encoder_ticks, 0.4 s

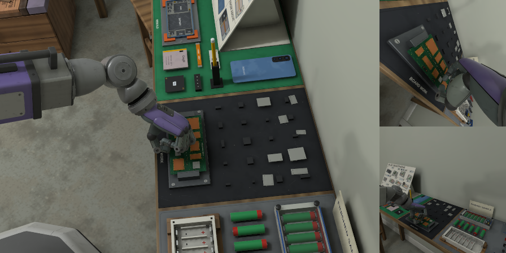R joints -8 71 43 -42 -58 34, 601 -32 32, -24 -43 -87, 95 -30 -11, 0, tips 18 35 104, 19 61 105, 7 34 80, -8 30 72, -18 31 64. Torso joints 698. Base. Camera 553 -608 908, 10 58 -81, 95 -30 -10
1951,2856,43,1565,1390,2433,0,18,35,104,19,61,105,7,34,80,-8,30,72,-18,31,64,698,0,0,2048

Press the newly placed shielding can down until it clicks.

1954,2842,47,1570,1404,2438,0,18,34,104,19,61,105,6,36,86,-8,31,77,-18,32,69,698,0,0,2048
